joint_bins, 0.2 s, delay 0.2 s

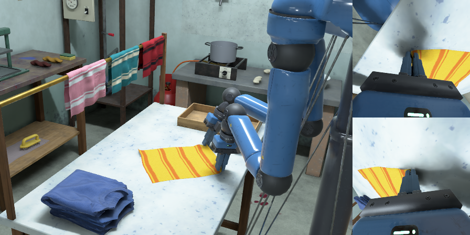R joints 4 -17 122 15 -86 -127, 400 -183 21, 34 23 -91, -75 -52 -41, 2. L joints -53 -9 119 -7 -105 -4, 289 -17 22, 15 0 -99, 81 58 12, 8. Torso joints 670. Base. Camera -15 1239 759, 33 -86 -39, -92 -38 5

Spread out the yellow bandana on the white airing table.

128 128 128 128 128 128 37 128 128 128 128 128 128 63 128 128 128 128
